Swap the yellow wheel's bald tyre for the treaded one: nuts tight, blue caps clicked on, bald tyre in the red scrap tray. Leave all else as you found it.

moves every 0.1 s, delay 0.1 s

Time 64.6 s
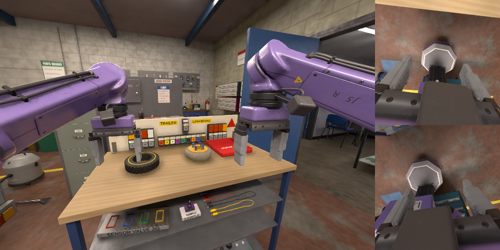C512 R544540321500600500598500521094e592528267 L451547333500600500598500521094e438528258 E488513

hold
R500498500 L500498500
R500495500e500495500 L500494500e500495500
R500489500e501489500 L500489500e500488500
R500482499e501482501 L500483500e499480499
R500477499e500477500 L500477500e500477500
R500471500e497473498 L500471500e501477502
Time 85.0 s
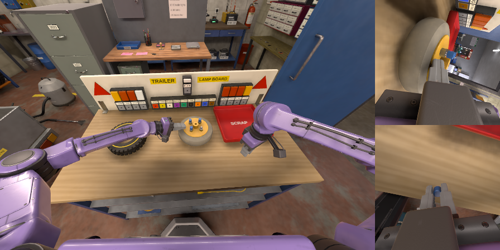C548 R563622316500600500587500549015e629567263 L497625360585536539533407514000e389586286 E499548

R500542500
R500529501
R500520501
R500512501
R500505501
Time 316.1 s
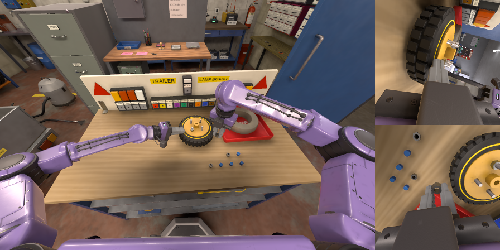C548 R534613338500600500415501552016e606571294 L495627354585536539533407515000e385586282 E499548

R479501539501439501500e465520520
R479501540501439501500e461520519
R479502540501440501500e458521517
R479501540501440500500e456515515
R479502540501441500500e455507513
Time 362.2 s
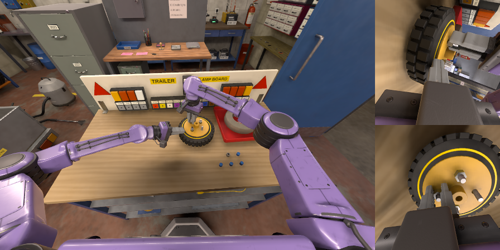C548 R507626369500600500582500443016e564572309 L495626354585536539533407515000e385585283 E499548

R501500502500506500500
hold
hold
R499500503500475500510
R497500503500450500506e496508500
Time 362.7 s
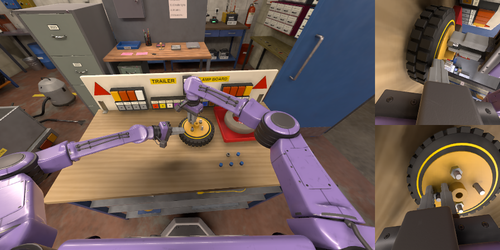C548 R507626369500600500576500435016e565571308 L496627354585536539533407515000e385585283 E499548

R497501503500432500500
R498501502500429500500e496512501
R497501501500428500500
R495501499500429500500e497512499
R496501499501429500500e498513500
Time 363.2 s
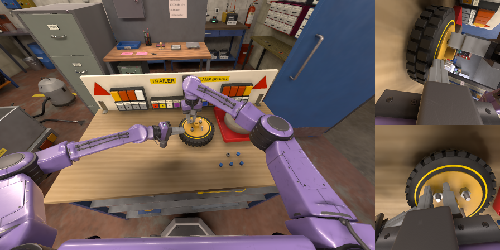C548 R506626369500600500598500522022e563575308 L495627354585536539533407515000e385585282 E499548

R496501498500429500500e498512499
R498501498500429500500e499511499
R498501497500429500500
R500501496500429500500e502511499
R501501496500429500500e502512499
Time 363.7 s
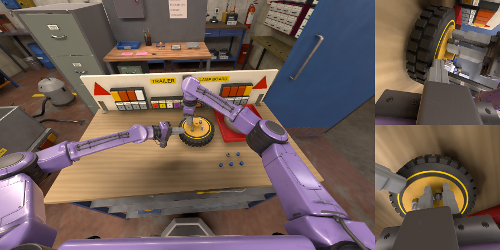C548 R504626368500600500511500599022e562580308 L496627354585536539533407515000e385585283 E499548

R502501497500430500500e502514498
R502501498500434500500
R501500499500454500500
R501501500500482500478e501504499
R500501502500519500500
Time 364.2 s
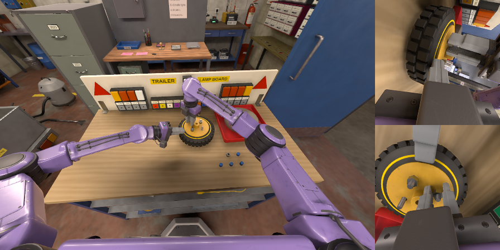C548 R505626366500600500426500567022e563585308 L496627354585536539533407515000e386585283 E499548

R498501503500548500500e498495501
R498500505500565500500
R498500504500570500500e498490501
R496500502500571500500e497490501
R497500504500572500500e497491501
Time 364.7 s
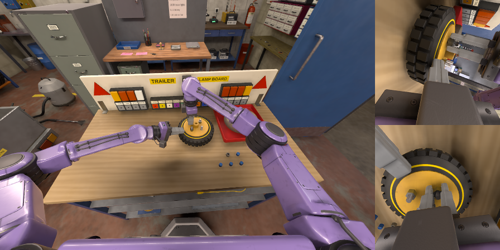C548 R505627368500600500496500600016e562582308 L495627354585537539533407515000e385585282 E499548

R498500505500571501500e499488501
R499500506500572501500e500489500
R501500506501571501500e501488502
R502500506501571500500e503488500
R503500505501571500500e504489501
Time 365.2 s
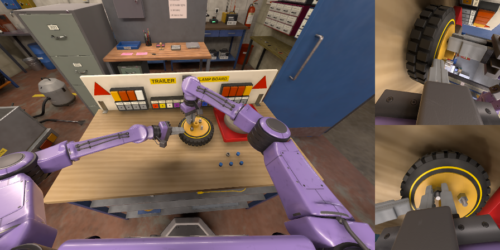C548 R505626369500600499583500556016e562577309 L495626355584536539533407515000e385585283 E499548

R504500505501572500500e503487500
R505500504501572500500e505486500
R506500504501568500500e507488499
R505500504501547500500
R504500504501519500510
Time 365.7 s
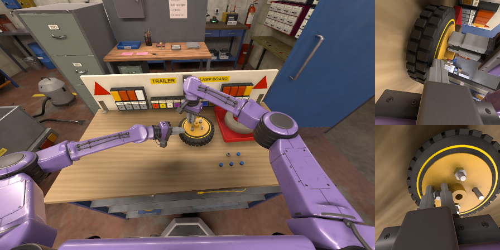C548 R506626369500600499587500451016e564572309 L496626354585536539533407515000e386585283 E499548

R503500505501482500506
R501500504500453499500e498508499
R498500502500435500500e495513501
R497501502500429499500
R499501504501428500500e496511500
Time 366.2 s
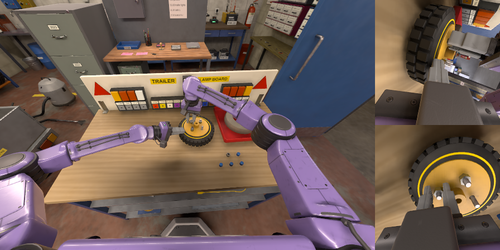C548 R505626369500600499599500488021e564573309 L496627354585536539533407515000e386585283 E499548

R499501503500428500500e497511499
R496501499500428500500
R496501497500428500500e499511499
R497501497500429500500e500512499
R499501497500429500500
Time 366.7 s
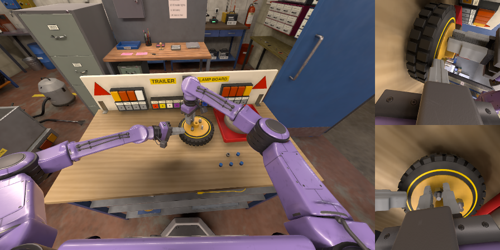C548 R504627369500600500562500578022e562578308 L496627354585536539533407515000e386585283 E499548

R499500497500429500500e500511499
R500501496500429500500
R500501496500430500500e502514498
R501501497500434500500e502512498
R502501499500454500500
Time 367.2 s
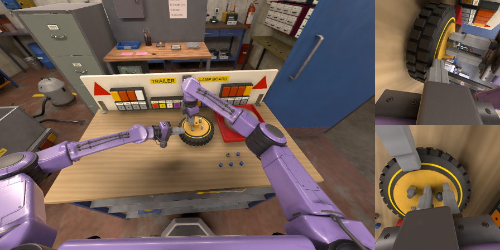C548 R504626366500600500447500585022e563583308 L496627354585536539533407515000e385585283 E499548

R504501502500482499478
R503502504500519499500e500497500
R502502504500548499500e499494501
R502502505500566499500e500490501
R503502506500571499500e500488501
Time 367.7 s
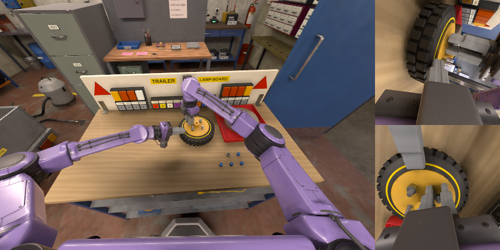C548 R504626367500600500453500588016e562584308 L496627354585536539533407515000e386585283 E499548

R504502505500573499500e500488501
R505502504499573499500e500490500 L498506500499500502500
R506502503499573500500e502489501
R506502502499573500500e502489501
R507502501499573500500e503490501
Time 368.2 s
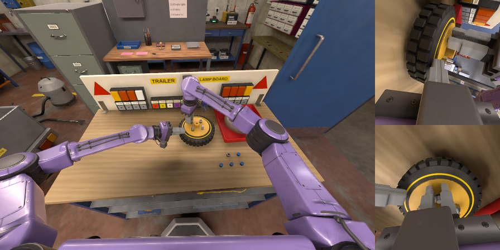C548 R504626369499600501559500581016e562579308 L496627353585536538533407515000e386586282 E499548

R507502499499572500500e504490500 Le501496502
R507502498498572500500e505490501
R506502497498572500500e505490499
R505502495498572500500e504489500
R504502494498568500500e505488499
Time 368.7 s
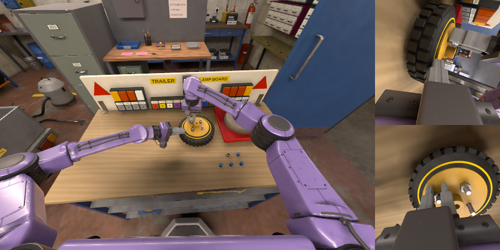C548 R506627370500600501600500493016e563574308 L496627353585536538533407515000e386586282 E499548

R502502495498547501500e504493500
R500502496499524501500
hold
hold
hold
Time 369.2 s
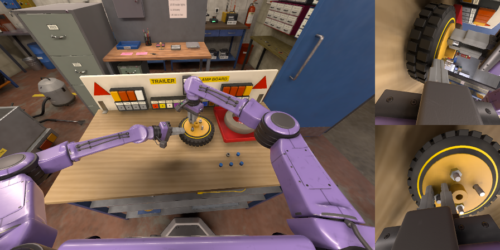C548 R508627370500600501576501435016e565571308 L496627354585536538533407515000e385586282 E499548

R496501498499475500510
R495501498499450500506e496510501
R495501499499433500500e496512500
R497501501499430500500e496512500
R498501503500430500500
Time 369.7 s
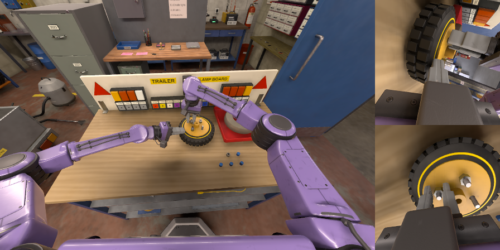C548 R506627369500600500598500478022e564574309 L496627354585536538533407515000e386586283 E499548

R496502502500429500500e496511500
R495501499500429500500e497513499
R496500497500429500500e497514500
R497501497500429500500e499510500
R498501497500429500500e500512499
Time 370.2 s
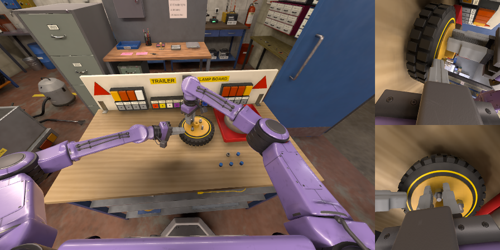C548 R504626369500600500553500585022e562579308 L496626354585536538533407515000e385585283 E499548

R499501497500429500500
R500501496500429500500e501513499
R501501497500429500500e503511498
R502501497500434500500
R501501498500454500500
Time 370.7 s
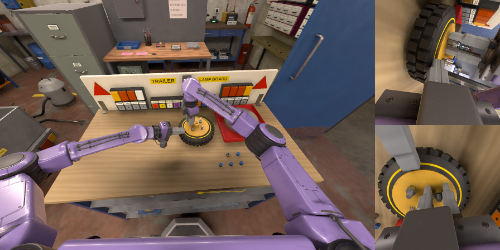C548 R504627367500600500456500590022e562584308 L496627354585536538533407515000e385585283 E499548

R502501501500482499478e500504499
R502501504500519499500
R500501505500548499500e498494500
R500501506500566500500e500489501
R501501506500571500500e500489501
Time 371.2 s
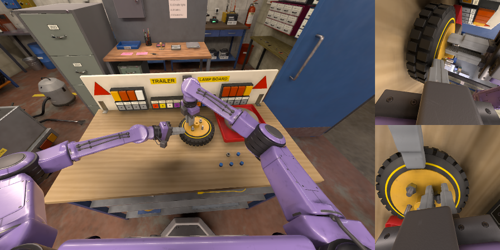C548 R504627367500600500453500588016e563584308 L496626354585536538533407515000e386585283 E499548

R502501505500572499500e499487501
R503501505499573499500e499488500
R504501504499573499500e499489500
R505501503499573500500e501489501
R506501501499572500500e503491501
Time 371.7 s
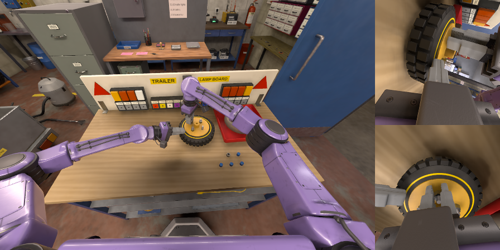C548 R504627369500600501559500581016e562579308 L496627353585536538533407515000e386586282 E499548

R506501500499572500500e505490500
R506501499499572500500e505490501
R505501498499573500500e505489499
R505501496499573500500e505488500
R504501495499568501500e507487500
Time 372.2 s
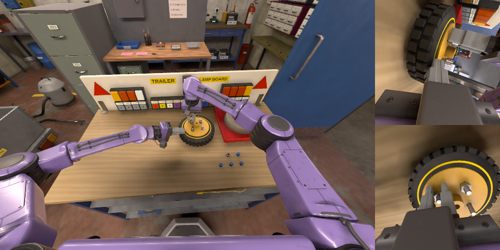C548 R506627370500600501600500493016e563575308 L496627353585536538533407515000e386586282 E499548

R502501496499547501500e505493500
R500501497499519501510e504497499
R497501498499482501506
R496501499499453500500e497507500
R496501500499436500500e496513500
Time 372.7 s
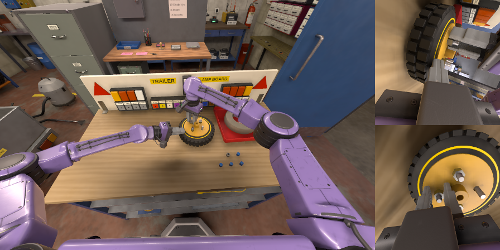C548 R507627369500600500586500449022e565572308 L496627354585536538533407515000e386586282 E499548

R496500501500431500500e495513499
R498501503500429500500e497512499
R499500504500429500500
R497501500500428500500e497511500
R496500498500429500500
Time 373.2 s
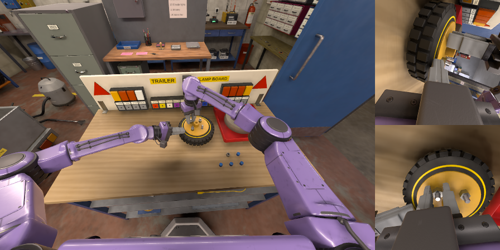C548 R505627369500600500585500553022e562576308 L496626354585536538533407515000e385585282 E499548

R496501497500429500500e500513498
R497501497500429500500e500512499
R498501496500429500500
R498501495500429500500e502511499
R499501495500429500500e503514498
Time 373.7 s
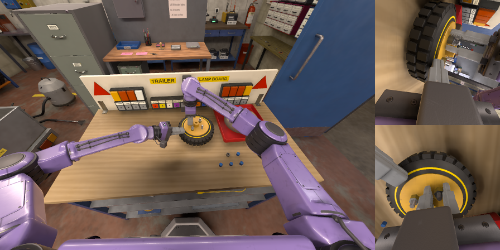C548 R504627368500600500489500599022e562581308 L496626354585536538533407515000e385585282 E499548

R500501496500433500500e502514498
R502501497500454500500e501509500
R503501500499482500478
R503501504499519499500
R502501505500548499500e498491502
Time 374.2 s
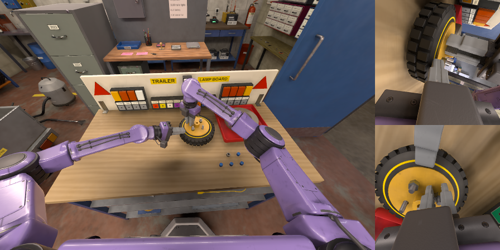C548 R504627366499600500427500568016e563586308 L496627354585536538533407515000e386585283 E499548

R502501506500565499500e499491501
R504501506500571499500e500490501
R505501505500572499500e501488501
R506501504499573499500e500489501
R505501504499573499500e500489500
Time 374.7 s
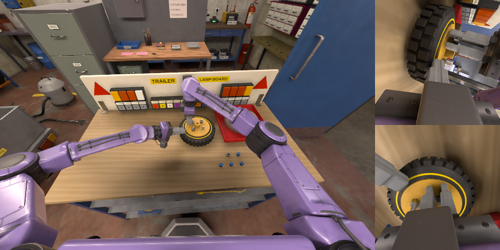C548 R504627368499600500517500599016e562581308 L496627354585536538533407515000e386586282 E499548

R503501503499572500500e500490501
R503501501499572500500
R503501499499572500500e505489499
R503501497499572500500
R501501495499572501500e506490500
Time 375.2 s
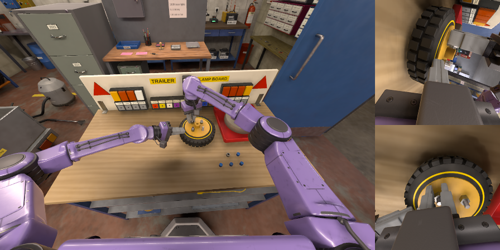C548 R506627370500600501592500538016e562576308 L496626353585536538533407515000e385585282 E499548

R500501494499572501500e505489500
R498501493499570501500e504491500
R496501493498560501500
R494501494499548502500
R494501495499529502500
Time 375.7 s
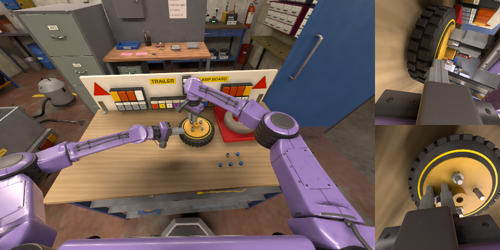C548 R508627370501600501573500431016e564572308 L495627353585536538533407515000e385585282 E499548

R494501497499514502500
hold
R493501498
hold
R493501498499501502510
R493501498499501502505
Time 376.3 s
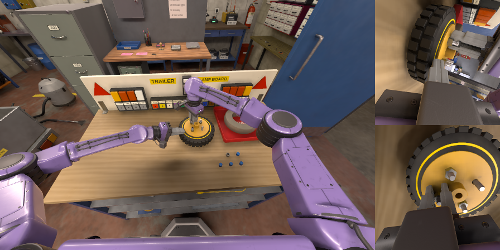C548 R509627370501600501559500419016e565570308 L495627353585537538533407515000e385585282 E499548

hold
hold
R499501502499497500500
R499501503499481500500e499506499
R498501503500462500500
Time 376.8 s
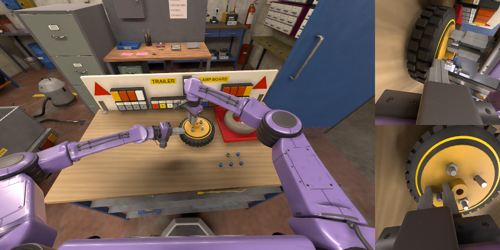C548 R507627369500600500560500420021e565570308 L496627354585536538533407515000e385585283 E499548

R497501504500450500500e497512500
R496501504500446500500e495511500
R496501503500445500500e495511501
R496502502500448500500e496507500
R497502502500465500500e497506499
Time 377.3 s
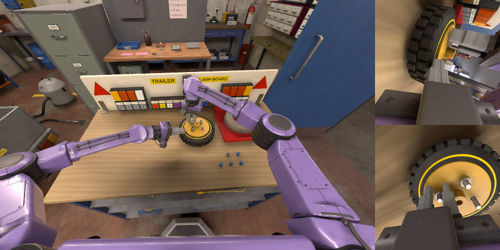C548 R506627369500600500598500479021e563574309 L496626354585536538533407515000e385585283 E499548

R498502502500487500479
R500501502500518500500
R502501501500543501500e505492500
R501501500500558501500
R501501499500562501500e504491501
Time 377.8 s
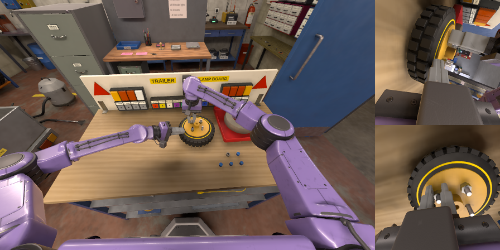C548 R506627370500600500599500487016e563574309 L495626354585536538533407515000e385585283 E499548

R500501499500556501500
R499501499500545501500
R498501500500528501500
R497501500500514501500
hold
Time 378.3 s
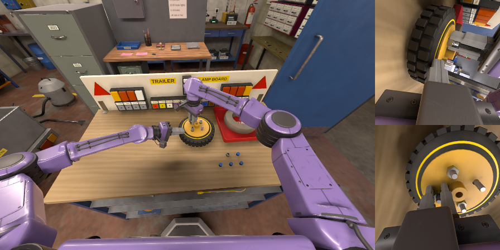C548 R508627369501600500562500422016e565570309 L495627354585537538533407515000e385585283 E499548

hold
hold
R496501501500500501510
R496501501500500501505
hold
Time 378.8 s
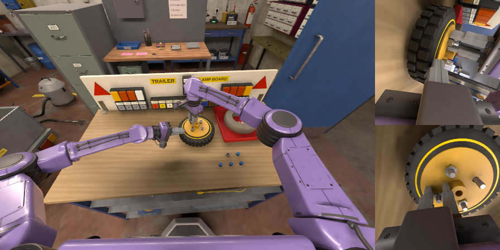C548 R508627369500600500559500419025e565569308 L495627354585536538533407515000e385585283 E499548

hold
R500501503500490500500e500504500
R499501503500472500500
R498501504500456500500e495511502
R497501503500447500500e496511501
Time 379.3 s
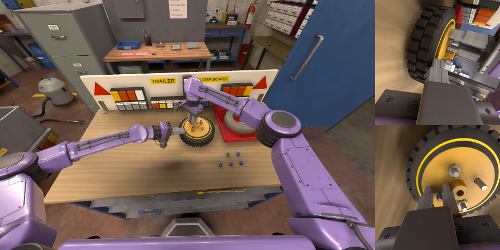C548 R507627369500600500570500428021e565571308 L496627354585536538533407515000e385585283 E499548

R496501503500445500500
R496502502500445500500e496509501
R497501502500456500500e496508501
R498501502500474500500
R499501502500502500479
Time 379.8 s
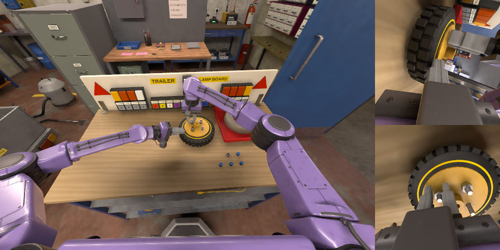C548 R506627369500600500600500502021e563575309 L496626354585536538533407515000e385585283 E499548

R501501502500531500500e501495500
R501501500500552500500
R502501500500562501500e506492500
R501501499500560501500
R500501499500552501500
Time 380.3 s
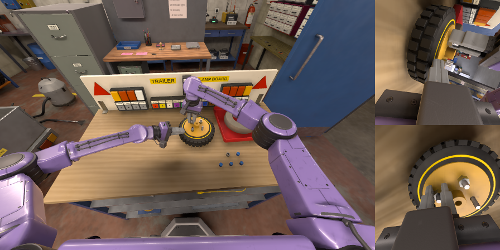C548 R507627370500600500591500459016e564572309 L495627354585537538533407515000e385585283 E499548

R499501500500537501500
R498501500500520501500
R497501501500508501500
hold
hold
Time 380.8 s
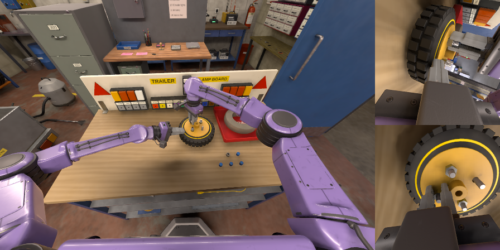C548 R508627369500600500560500420016e565569308 L495627354585536538533407515000e385585283 E499548

R497501502500501501510
R497501502500501501504
R498501501500497500500e499504501
R498501502500481500500e499507500
R498501503500463500500
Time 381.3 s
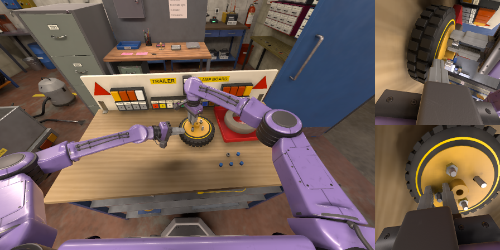C548 R508627369500600500560500420020e565570308 L496627354585536538533407515000e385585283 E499548

R497501503500450500500e495510502
R497501503500446500500
R496502503500445500500
R496502503500448500500e496509501
R497502502500464500500e496508500
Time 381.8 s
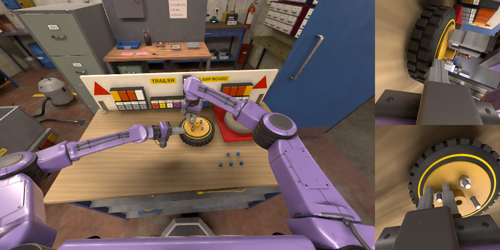C548 R507626369500600500596500471020e564573309 L496626354585536538533407515000e385585283 E499548

R498501502499486500480
R500501501500515500500
R500501501500534500500e503496499
R500501500500532501500
hold
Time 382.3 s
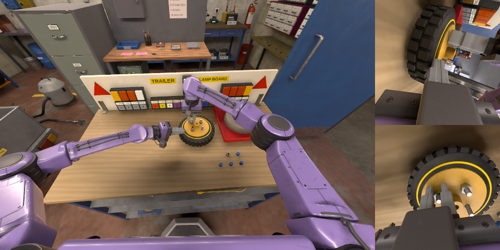C548 R506627370501600500600499492016e563574309 L495627354585536538533407515000e385585283 E499548

hold
R498501501
hold
hold
R498501501500509501500
R499501500500515501500
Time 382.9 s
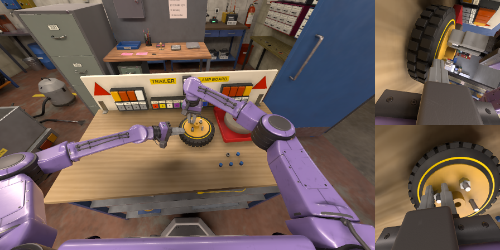C548 R507627370500600500597500477016e564574309 L495627354585536538533407515000e385585283 E499548

R499501500500514501500
hold
hold
hold
R498501501500509501500
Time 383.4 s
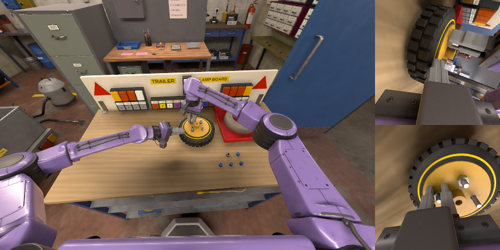C548 R507627370500600500593500464016e564573309 L495627354585536538533407515000e385585282 E499548

R499501500500516501500
R498501500500514501500
R498501501
hold
hold
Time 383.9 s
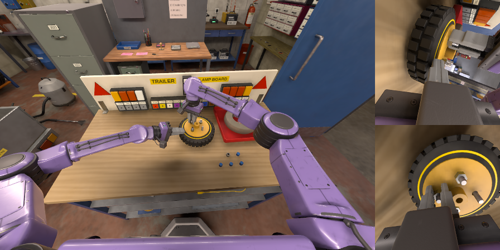C548 R507627369500600500587500451016e564572309 L495627354585536538533407515000e385585283 E499548

R498501501500509501500e500503501
R498501500500516501500
R498501500500514501500
hold
hold
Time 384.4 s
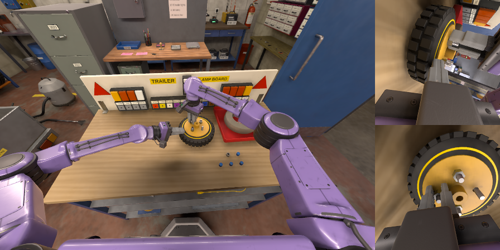C548 R507627369500600500581500442016e565572309 L495627354585536538533407515000e385585283 E499548

hold
R498501501500509501500
R498501500500515501500
R498501500500514501500
hold
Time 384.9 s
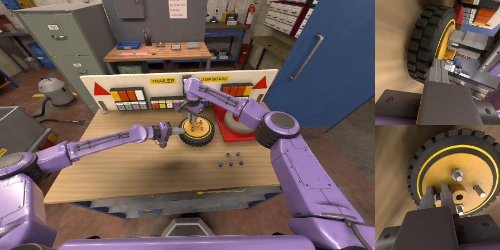C548 R508627369500600500574500433016e565571309 L495627354585536538533407515000e385585283 E499548

hold
hold
R498501501500509501500
R498501500500515501500
R498501500500514501500
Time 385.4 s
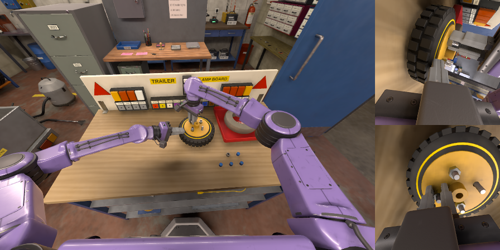C548 R508627369500600500570500429016e565570308 L495627354585536538533407515000e385585283 E499548

hold
R497501501500503501500
hold
hold
R497501501500501501510
